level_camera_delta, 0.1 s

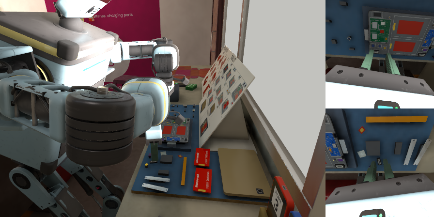R -44 415 570, -1 100 0, 7 0 -100, 21. L -1 374 822, 1 100 0, -31 0 -95, 35. Base. Camera 460, -2 40 92, 100 4 0

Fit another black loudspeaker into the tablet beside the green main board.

R500505501500499499500 L511504559500507500500 B500500500
